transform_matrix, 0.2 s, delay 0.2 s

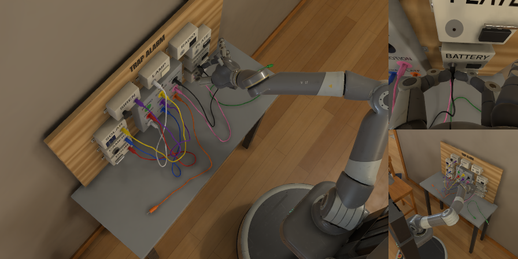R 763 -30 166, 83 9 -55, 11 -99 0, 5, tips 0 -16 159, 30 126 155, 0 12 161, -30 126 155. Base. Camera 234 574 1490, 26 -28 -92, -70 -71 3
matrix: 0.547 0.110 0.830 0.763 0.056 -0.994 0.094 -0.030 0.835 -0.005 -0.550 0.166; gripper: 0.005; thumb: 0.000 -0.016 0.159; index: 0.030 0.126 0.155; middle: 0.000 0.012 0.161; ring: -0.030 0.126 0.155
base: 0.000 0.000 0.000

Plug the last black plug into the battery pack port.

matrix: 0.546 0.110 0.830 0.761 0.056 -0.994 0.094 -0.029 0.836 -0.005 -0.549 0.166; gripper: 0.000; thumb: 0.000 -0.007 0.153; index: 0.030 0.126 0.156; middle: 0.000 -0.003 0.152; ring: -0.030 0.126 0.156
